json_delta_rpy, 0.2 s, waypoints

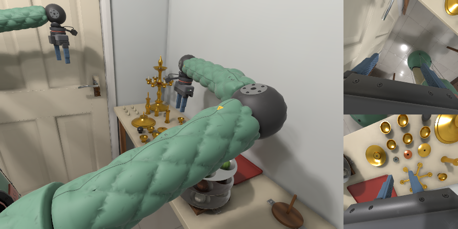R 821 -1 187, -10 4 -99, 41 91 -1, 39. L 512 559 357, 0 0 -100, 0 -100 0, 110. Base. Camera 161 -530 521, 69 60 -40, 68 -73 6

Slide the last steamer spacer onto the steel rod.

{"right": {"position": {"x": 39.1, "y": 41.3, "z": -3.1}, "rotation": {"roll": -1.8, "pitch": -5.0, "yaw": 15.1}}, "left": {"position": {"x": 0.1, "y": 0.1, "z": 0.0}, "rotation": {"roll": 0.0, "pitch": -0.1, "yaw": 0.0}}}
